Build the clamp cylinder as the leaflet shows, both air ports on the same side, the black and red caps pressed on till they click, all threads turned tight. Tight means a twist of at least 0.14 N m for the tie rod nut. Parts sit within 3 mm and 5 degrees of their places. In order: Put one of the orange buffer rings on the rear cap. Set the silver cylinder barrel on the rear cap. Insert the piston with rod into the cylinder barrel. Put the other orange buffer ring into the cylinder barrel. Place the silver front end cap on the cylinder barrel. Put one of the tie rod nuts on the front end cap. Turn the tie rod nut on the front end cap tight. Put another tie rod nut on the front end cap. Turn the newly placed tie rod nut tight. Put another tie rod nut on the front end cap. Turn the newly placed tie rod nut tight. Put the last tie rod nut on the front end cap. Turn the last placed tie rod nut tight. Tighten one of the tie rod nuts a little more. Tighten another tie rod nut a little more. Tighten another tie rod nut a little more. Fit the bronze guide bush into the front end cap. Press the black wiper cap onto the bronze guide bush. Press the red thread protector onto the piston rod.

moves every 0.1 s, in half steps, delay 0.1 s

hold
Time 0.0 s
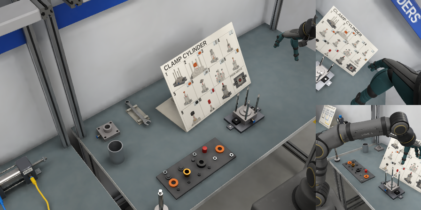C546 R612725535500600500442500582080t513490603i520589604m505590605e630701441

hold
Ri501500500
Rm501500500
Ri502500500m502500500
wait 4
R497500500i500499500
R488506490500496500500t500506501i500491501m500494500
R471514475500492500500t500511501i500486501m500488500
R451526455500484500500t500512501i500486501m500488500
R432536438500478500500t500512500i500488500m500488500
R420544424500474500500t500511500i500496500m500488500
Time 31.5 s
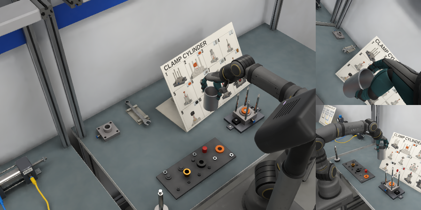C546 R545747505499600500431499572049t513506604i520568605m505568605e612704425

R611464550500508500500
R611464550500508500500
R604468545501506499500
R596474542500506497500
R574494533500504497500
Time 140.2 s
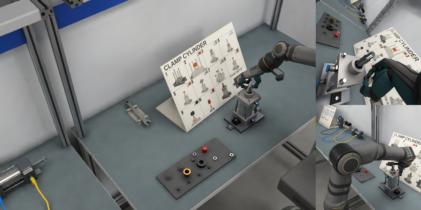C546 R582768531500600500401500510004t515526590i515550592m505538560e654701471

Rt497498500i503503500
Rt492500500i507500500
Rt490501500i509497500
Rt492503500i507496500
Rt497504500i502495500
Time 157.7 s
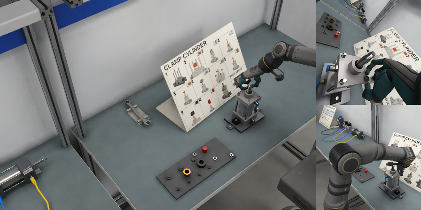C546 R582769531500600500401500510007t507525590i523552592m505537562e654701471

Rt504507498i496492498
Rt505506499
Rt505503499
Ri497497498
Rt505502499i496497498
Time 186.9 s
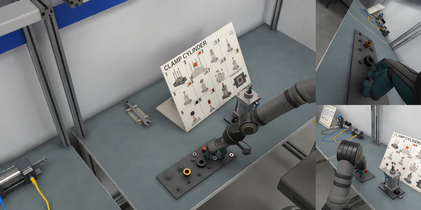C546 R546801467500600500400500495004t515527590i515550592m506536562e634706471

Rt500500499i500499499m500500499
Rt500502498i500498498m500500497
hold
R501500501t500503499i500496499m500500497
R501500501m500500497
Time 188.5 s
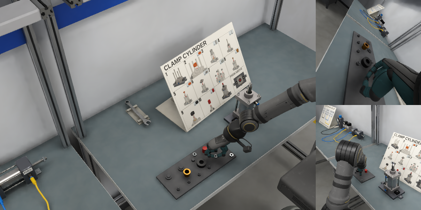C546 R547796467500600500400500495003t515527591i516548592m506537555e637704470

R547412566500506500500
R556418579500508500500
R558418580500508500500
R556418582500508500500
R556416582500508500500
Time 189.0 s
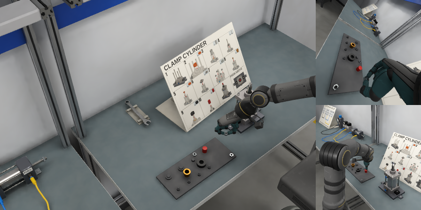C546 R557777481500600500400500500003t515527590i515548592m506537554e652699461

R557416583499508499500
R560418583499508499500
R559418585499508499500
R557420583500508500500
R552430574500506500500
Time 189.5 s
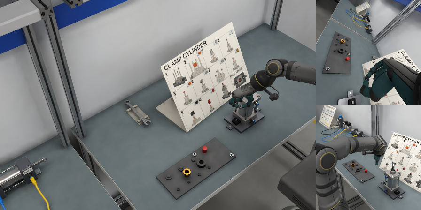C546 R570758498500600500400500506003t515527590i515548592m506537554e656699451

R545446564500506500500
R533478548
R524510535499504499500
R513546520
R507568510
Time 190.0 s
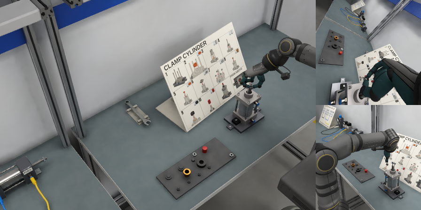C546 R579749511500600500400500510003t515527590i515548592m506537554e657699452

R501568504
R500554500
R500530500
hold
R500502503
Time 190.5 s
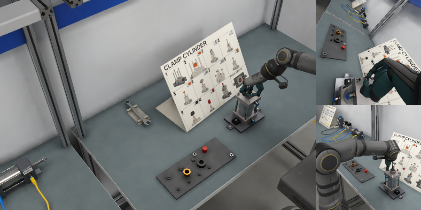C546 R580762512500600500401500510003t515527590i515548592m506537554e656699455

hold
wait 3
R500502500
R500506497
R499510496
R499512496
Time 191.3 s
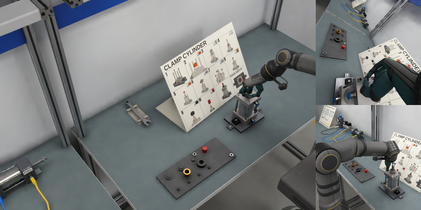C546 R580762512500600500401500510003t515527590i515548592m506537554e656699455

R499512496
R500512497
R500512500
R500514500
R500514500
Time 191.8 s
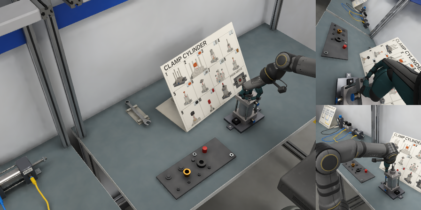C546 R580765511500600500401500510003t515527590i515548592m506537554e656699455

R500512500
R500508503
R500506503
R500506503
R501506501
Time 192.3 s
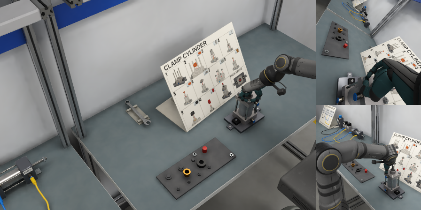C546 R580768511500600500401500510003t515527590i515548592m506537554e656699455

hold
R500498503
hold
R500498503
Rt499503500i501495498
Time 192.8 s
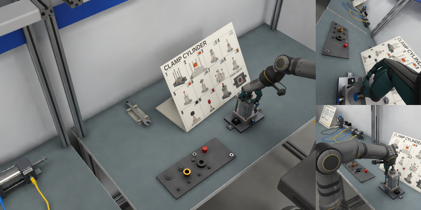C546 R580768511500600500401500510003t515527590i515548592m506537554e656699456

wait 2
Rt500503498i500497498m500500501
Rt501499499i500503500m500500502
Rt500497500i500505500
Rt497498500i503504500m500500502
Rt493499500i506501500m500500502
R500500500t491501500i508498500m500500502
Rt492502500m500500502
Rt497504500i503496500
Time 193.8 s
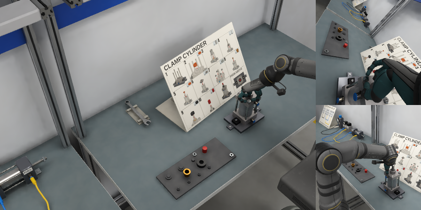C546 R580768511500600500401500510007t509525590i521552592m506537557e656699456

Rt502506499i499494499
Rt505507499i496492498m500500501
Rt505505499
hold
Rt505503499
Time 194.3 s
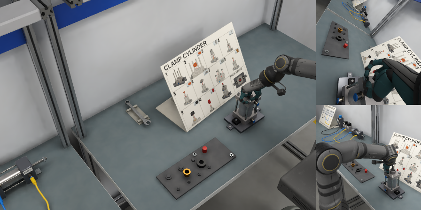C546 R580768511500600500401500510000t507529590i522547592m506537559e656699455

Ri496496497
Rt506503498
Rt507503498i496496497
Ri497496497m500500501
Rt507504498
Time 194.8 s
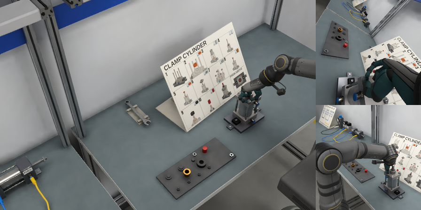C546 R580768511500600500401500510001t510528590i519548592m506537559e656699456

hold
Rt504499500i499500500
Rt503498500i499503500
Rt503497500i499505500
Rt500498499i501504499
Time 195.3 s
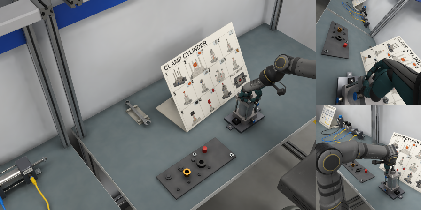C546 R580768511500600500401500510004t514526590i515549592m506537560e656699456

Rt495499500i504501500
Rt491501500i508498500
Rt490502500i508497500
Rt494503500i505496500
Rt499505499i500495499
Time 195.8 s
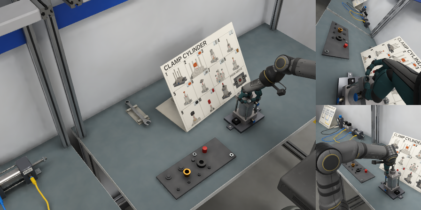C546 R580768511500600500401500510006t508525590i522551592m506537560e656699455

Rt504507499i497493499
Rt505507499i496493498
Rt505504499
Ri497496498
Rt505503498i496496497
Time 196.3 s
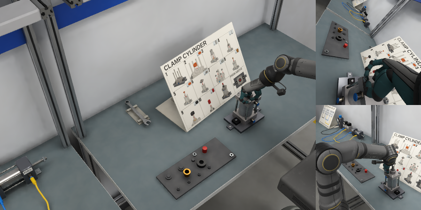C546 R580768511500600500401500510000t508530590i522546592m506537560e656699455

Rt505503498
Rt506503498i496496497
Rt506504498
Rt506504498i497496498
Rt505505498
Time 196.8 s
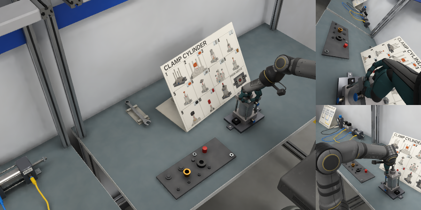C546 R580768511500600500401500510002t512527590i517548592m506537560e656699455

hold
Rt502499500i499502500
Rt502497499i499505499
Rt501497499i500505499
Rt497499500i503503500
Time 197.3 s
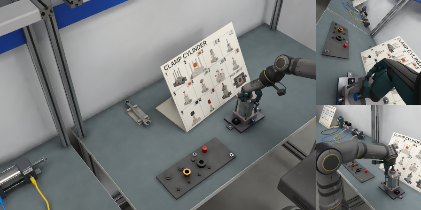C546 R580768511500600500401500510006t515525590i515551592m506537560e656699455

Rt493500500i507500500
Rt490502500i509497500
Rt492503500i506496500
Rt497504500i502495500
Rt502506499i498493498
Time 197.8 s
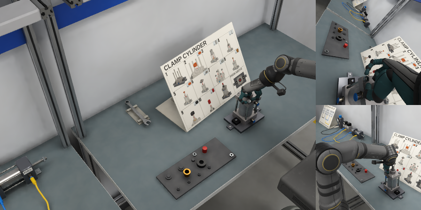C546 R580768511500600500401500510004t506526590i524550592m506537560e656699455

Rt505507499i496493498
Rt505505499
hold
Rt505503499i497496498
Rt505503498i496496497
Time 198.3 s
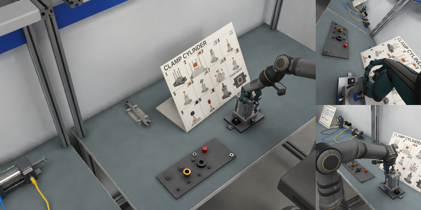C546 R580768511500600500401500510000t508530590i522547592m506537560e656699455

Rt506503498i496496497
Rt506503498i496496497
Rt506504498i497496497
hold
Rt504505498i499495498
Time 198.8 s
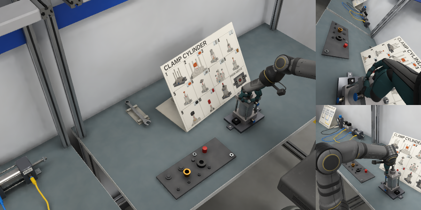C546 R580768511500600500401500510002t513527590i517548592m506537560e656699456

Rt502499500i499501500
Rt502498500i499504500
Rt502497499i499505499
Rt499498499i501503499
Rt494499500i505501500
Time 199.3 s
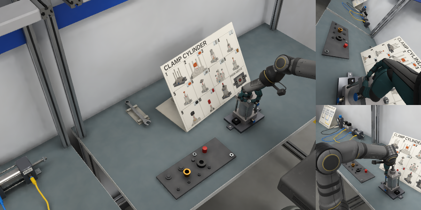C546 R580768511500600500401500510007t516525590i515552592m506537560e656699455

Rt491501500i509498500
Rt490502500i508497500
Rt495503500i504496500
Rt500505499i499494499
Rt504507499i496492498
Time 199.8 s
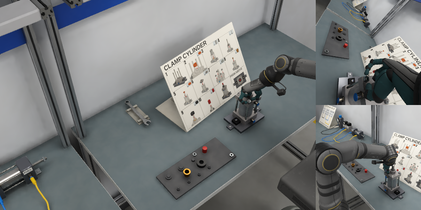C546 R580768511500600500401500510004t505526590i524549592m506537560e656699455

Rt506506499
Ri497495498
hold
Rt505503499i496496498
Rt506503498i496496497
Ri496496497
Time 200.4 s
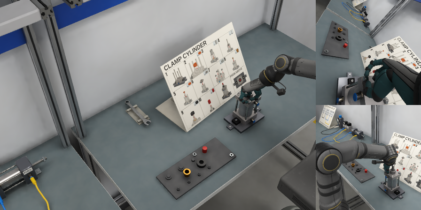C546 R580768511500600500401500510000t508529590i521547592m506537560e656699456

Rt507503498i497495497
Rt507504498
hold
Rt504499500i499500500
Rt503498500i498503500
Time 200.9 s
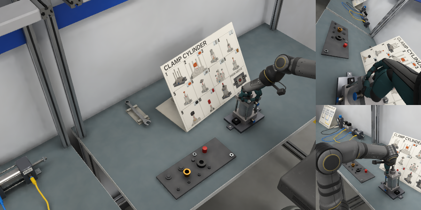C546 R580768511500600500401500510002t513528590i516548592m506537560e656699456

Rt503497500i499505500
Rt501498499
Rt497499500i504502500
Rt492500500i507499500
Rt490502500i509497499
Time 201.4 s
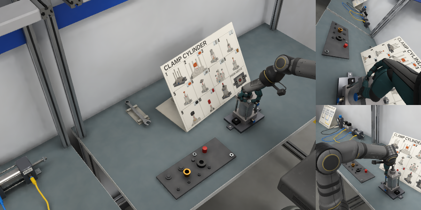C546 R580768511500600500401500510008t515524590i516553592m506537560e656699455

Rt493503500i506496499
Rt498504500i501494499
Rt503506499i497493498
Rt505507498i496493498
Rt505505499
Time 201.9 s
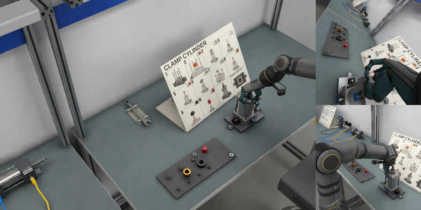C546 R580768511500600500401500510001t507528590i523547591m506537560e656699455

Ri497496498
Rt504503499i496496498
Rt505503498
Rt506503498i496496498
Rt506504498
Rt506504498i497496498
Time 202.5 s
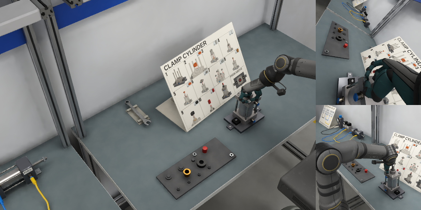C546 R580768511500600500401500510001t510528590i520547592m506537560e656699455

hold
Rt504505498
Rt502499499i498501499
Rt502498499i498504499
Rt501497499i499505499
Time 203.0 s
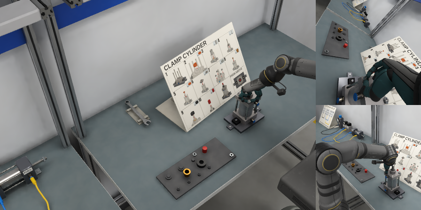C546 R580768511500600500401500510003t515527590i516548592m506537560e656699455

Rt498498500i502503500
Rt493500500i506501500
Rt490501500i509498500
Rt491502500i507497500
Rt496503500i503495500
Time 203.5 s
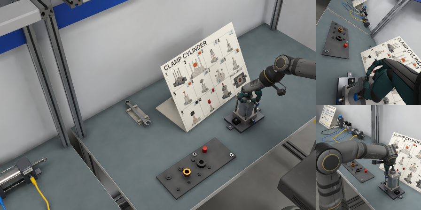C546 R580768511500600500401500510007t510525590i520552592m506537560e656699455

Rt501506500i498493499
Rt505508499i496492498
Rt505506499
Rt505503499
Ri497496498
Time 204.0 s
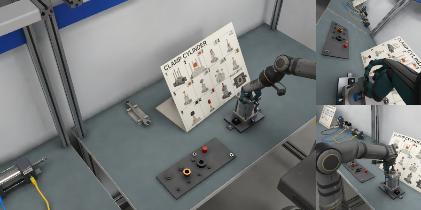C546 R580768511500600500401500510000t507530590i522546592m506537560e656699455

Rt505503498i496496497
Rt506503498i496496497
Ri496496497
Rt506504498i496496497
Rt505504498
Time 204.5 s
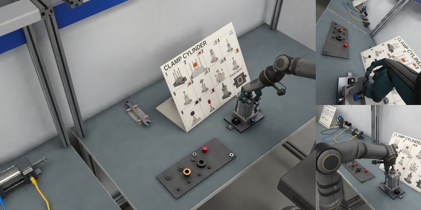C546 R580768511500600500401500510002t511528590i519548593m506537560e656699456

Rt505505498
Rt502499500i499500500
Rt502498500i500503500
Rt502497500i500505500
Rt500498499i501504499
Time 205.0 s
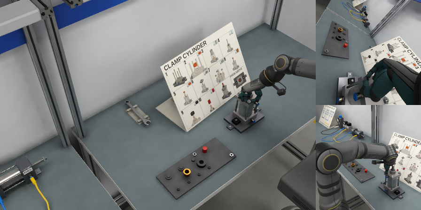C546 R580768511500600500401500510004t515526590i515549593m506537560e656699456

Rt495499500i504502500
Rt491501500i508498500
Rt490502500i508497500
Rt494503500i505496499
Rt499505500i500494499
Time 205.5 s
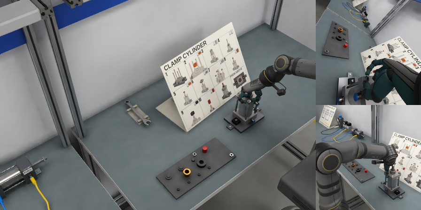C546 R580768511500600500401500510006t508525590i522551592m506537560e656699455

Rt504507499i497493498
Rt505507499i496493498
Rt504504499
Rt504503499i496495498
Rt505503498
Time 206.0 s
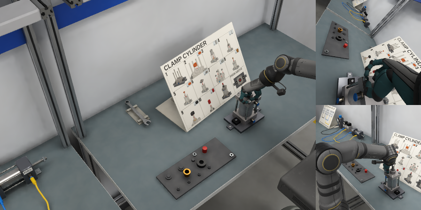C546 R580768511500600500401500510000t507530590i522547592m506537560e656699455

R501502501t506503498i496496497
Rt506503498i496496497
Rt507503498
Rt507504498i497495497
hold
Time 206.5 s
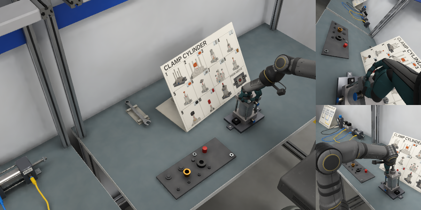C546 R580768511500600500401500510002t511528590i517548592m506537560e656699456

hold
Rt503498500i500502500
Rt503497500i499505500
Rt502497500i500505500
Rt497498500i503503500
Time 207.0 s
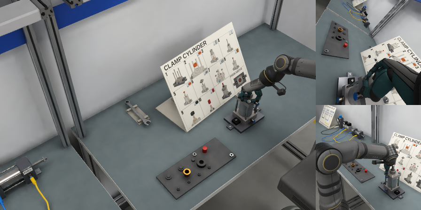C546 R580768511500600500401500510006t515525590i515551592m506537560e656699456

Rt493500500i507500500
Rt490502500i509497500
Ri506496500
Rt497504499i502495499
Rt502506499i498493498
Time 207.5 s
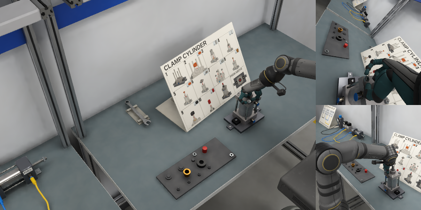C546 R580768511500600500401500510005t506526590i524550592m506537560e656699455

Rt505507499i496492498
hold
Rt504504499
Rt504503498i496496497
Rt505503498
Rt506503498i496496497
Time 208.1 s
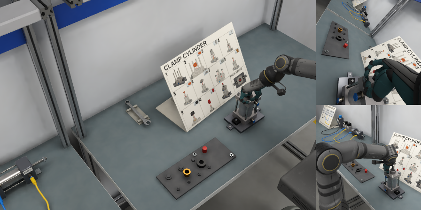C546 R580768511500600500401500510000t508529590i522546592m506537560e656699456

Rt506503498i496496497
Rt506504498
Rt506504498
Rt505505498
Rt502499500i499501500
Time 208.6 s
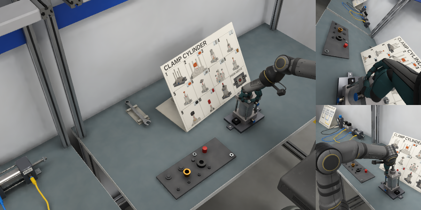C546 R580768511500600500401500510003t513527590i516548592m506537560e656699456

Rt502498500i499504500
Rt501497500i499505500
Rt499498499i502503499
Rt494500500i505501500
Rt491501500i509498500
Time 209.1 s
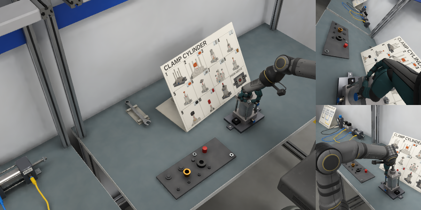C546 R580768511500600500401500510008t515524590i515552592m506537560e656699456

Rt491502500i508497500
Rt495503500i504496499
Rt500505500i499494499
Rt504507499i496493498
Rt505506499i496493498
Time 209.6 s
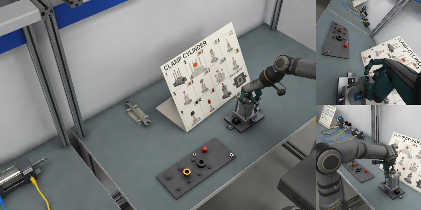C546 R580768511500600500401500510003t506527590i524548592m506537560e656699456

Rt504504499
Rt505503499i497496498
Ri496496497
Rt506503498
Ri496496497
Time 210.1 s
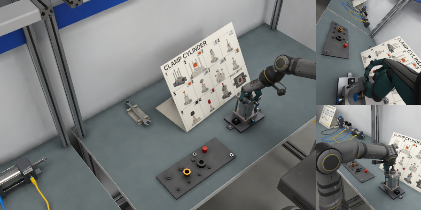C546 R580768511500600500401500510001t509529591i521547592m506537560e656699456

Rt505504497i496495497
Rt505504497
Ri499495498
Rt502500500i499500500
Rt502499500i500503500
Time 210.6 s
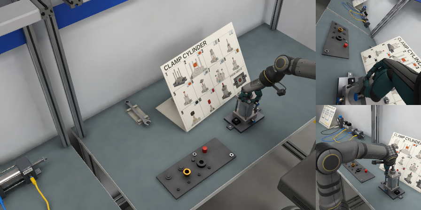C546 R580768511500600500401500510003t514527590i516548592m506537560e656699456

Rt502497500i499505499
Rt500498500i500504499
Rt496499500i504502500
Rt492500500i508499500
Rt490502500i509497500
